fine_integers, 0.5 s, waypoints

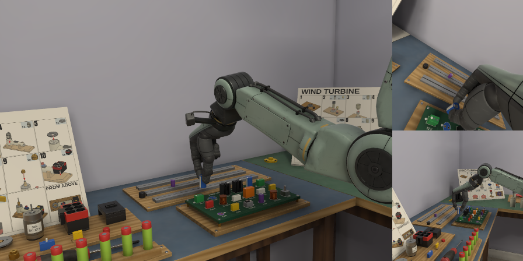R 608 -206 835, 7 -3 -100, 82 -57 7, 4, tips 19 39 148, 22 70 150, 8 54 77, -13 51 68. Base. Camera 130 513 1104, 56 -81 -18, -83 -56 -4
60761,-20646,83507,27288,14346,767,395,1892,3893,14836,2157,7039,14974,804,5358,7652,-1339,5051,6845,0,0,0

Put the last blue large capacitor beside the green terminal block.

58014,-20742,82113,27373,14335,632,0,2049,5060,14507,2335,5907,14610,802,5405,7596,-1336,5058,6821,-1,0,4
